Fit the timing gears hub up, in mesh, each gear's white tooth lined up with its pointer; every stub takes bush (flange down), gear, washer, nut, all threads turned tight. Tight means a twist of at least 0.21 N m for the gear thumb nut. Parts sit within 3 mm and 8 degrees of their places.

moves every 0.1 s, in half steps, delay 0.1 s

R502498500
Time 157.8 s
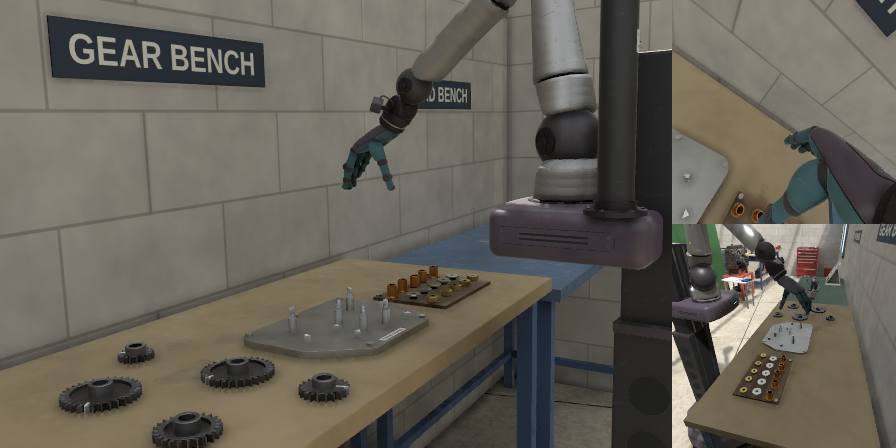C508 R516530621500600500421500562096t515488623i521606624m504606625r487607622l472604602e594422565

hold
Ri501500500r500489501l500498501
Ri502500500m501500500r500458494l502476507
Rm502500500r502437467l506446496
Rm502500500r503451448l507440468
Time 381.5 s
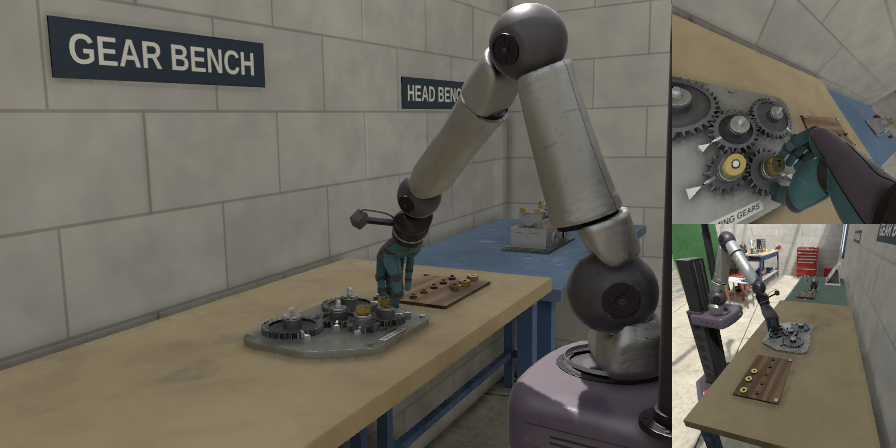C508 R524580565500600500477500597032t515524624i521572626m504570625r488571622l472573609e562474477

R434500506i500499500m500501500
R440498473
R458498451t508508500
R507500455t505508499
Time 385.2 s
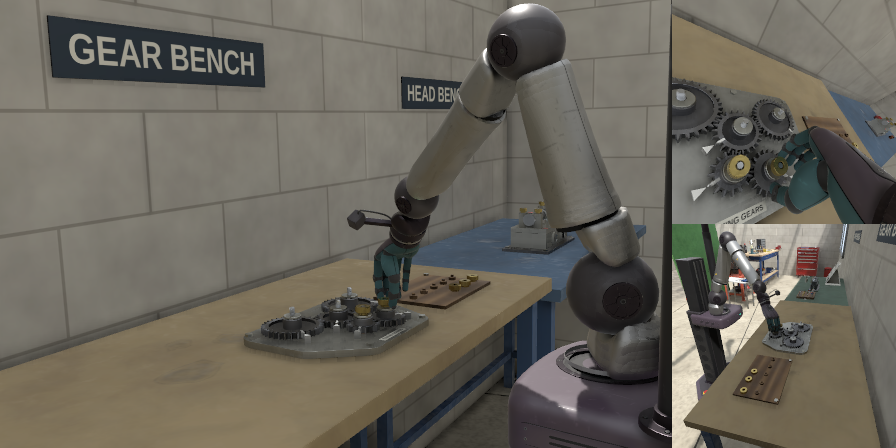C508 R523581565500600501476499597033t515524624i521574626m504571625r488571622l472573609e562474476

R442500521i500499500m500501500
R436500488m500501500
R447498458t505505500
R480498452t507510500
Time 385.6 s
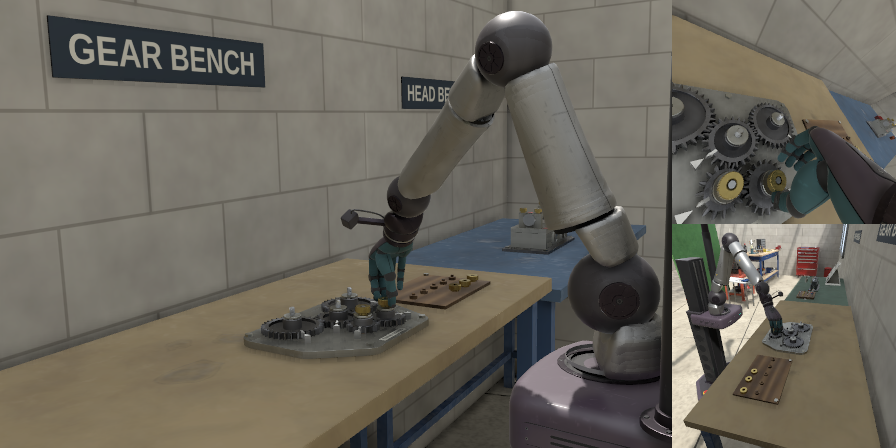C508 R518581569500600500477500597039t509516624i521570626m504570625r488571622l472573609e557476479

R527500460t503504500
R559498487t500501500
R574500511t499499500
R560502531m499494499r500497499
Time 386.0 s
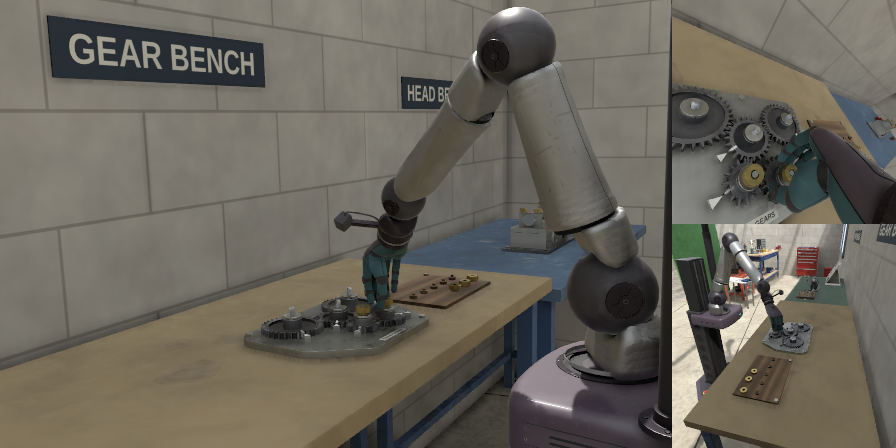C508 R517581563500600501476499597033t516525624i521570626m504575626r488573622l472573609e559475474

R524502545m500493498
R479500541i499494499m500498500
R442500521i500499499
R436500488m500501500
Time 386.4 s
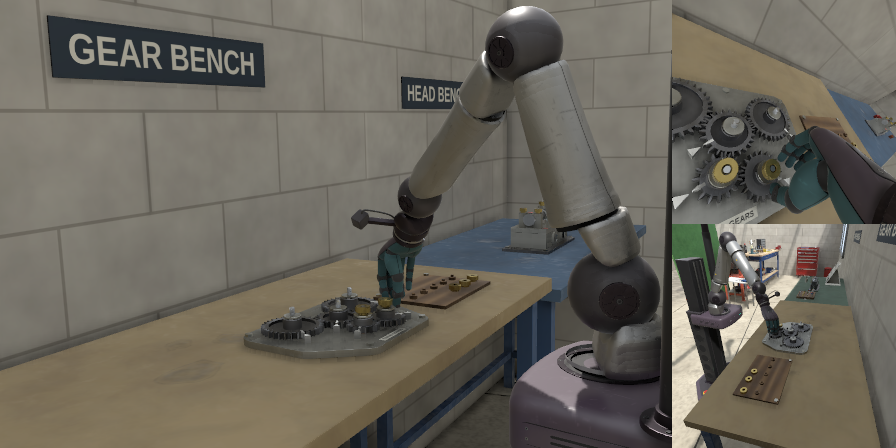C508 R523581569500600500477500597030t515524624i521570626m504569625r488570621l472573609e561474479

R447498458t506505500i500501500m500501500
R480498452t508510500
R527500460t503504499
R561498487t500501500
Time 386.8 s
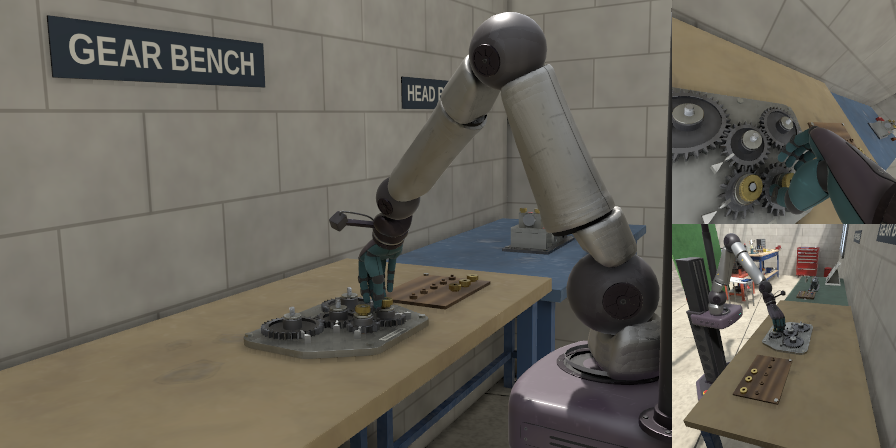C508 R514581565500600500476500597032t515523625i521570625m504570625r488570621l472573609e556476476

R574500511t499499500r500498500
R560502531m500494498
R522502546m500493498
R477500541i499494500m500498500
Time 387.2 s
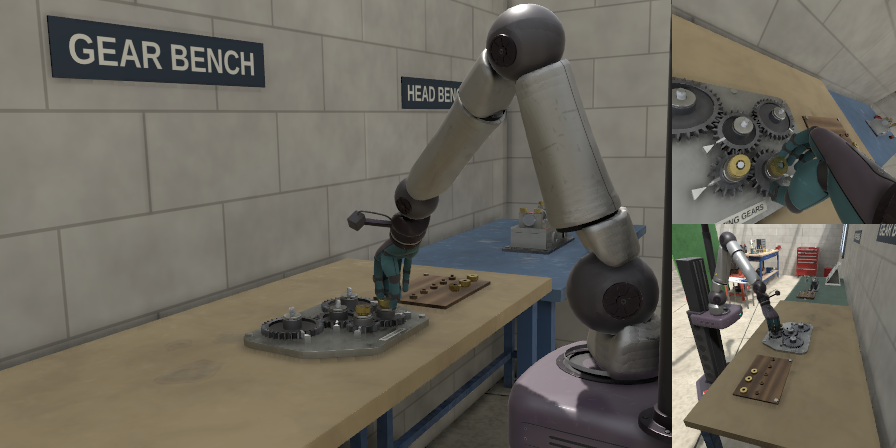C508 R523581565500600501476499597034t515524624i522574626m504571625r488570622l472573609e562474476

R442500521i500498500m500500501
R436498488
R447498458t505506500i500501500m500501500
R480498452t507510500i500501500
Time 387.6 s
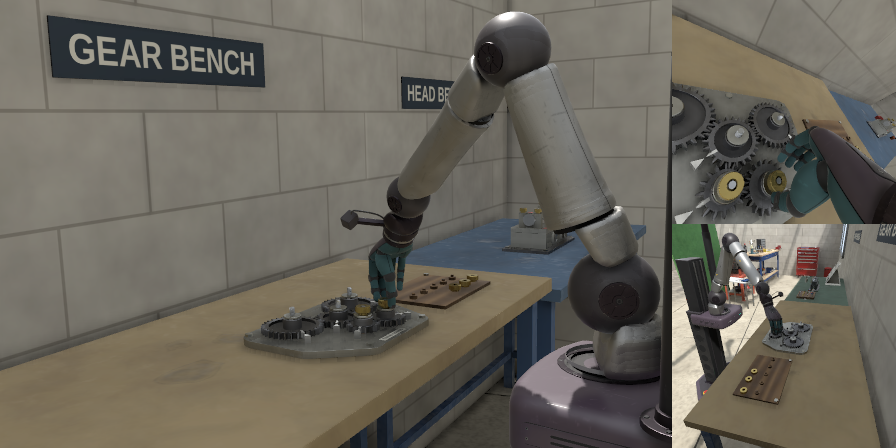C508 R518581569500600500477500597039t509516625i521569625m504569626r488570622l472573609e557476479

R529500460
R561498487t500501500
R574500511t499499500
R567502520m499494499
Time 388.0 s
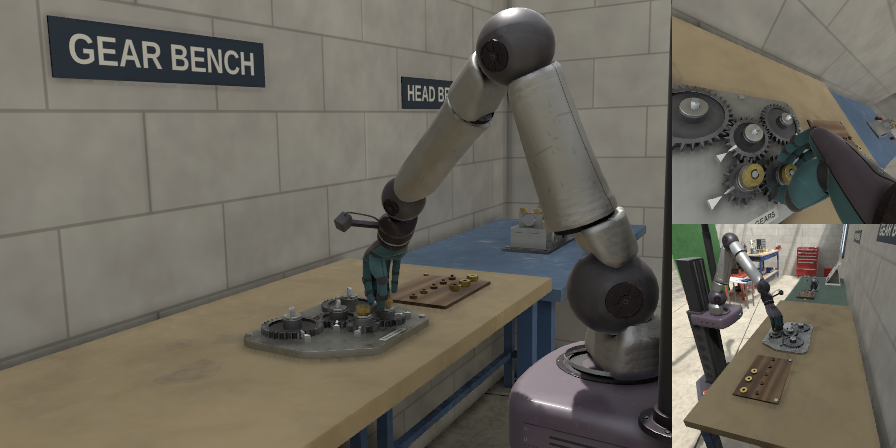C508 R517581563500600501476499597033t516525625i521570625m505575627r488572622l472573609e559475474

R544502517m500493499
R523500507i499494499m500498500
R506498503
Ri500499500m500501500
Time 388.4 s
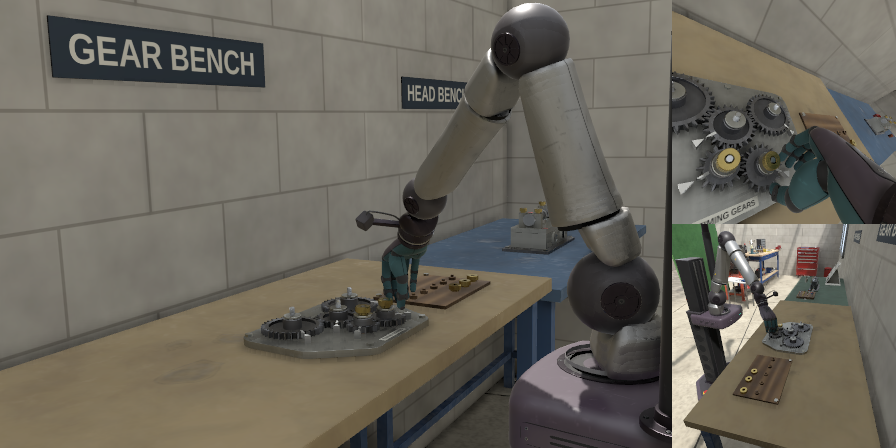C508 R526581565500600500477500597030t515524625i521570625m504569625r488570622l472573609e563473477

Ri500501500
R500500504i500501500
R486500520
R470500534
R447500527
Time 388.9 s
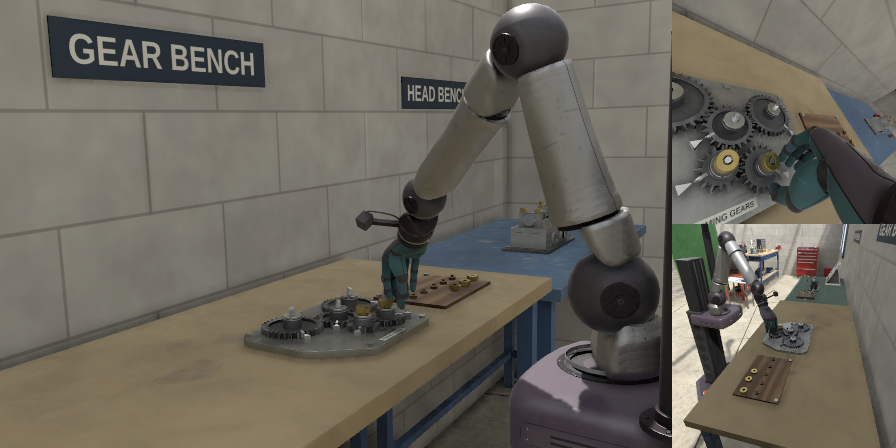C508 R525581566500600500477500597031t515524625i521570625m504569626r488570622l472573609e562474477

R434500504
R440498471
R458498451t508509499
R507498455t506510499
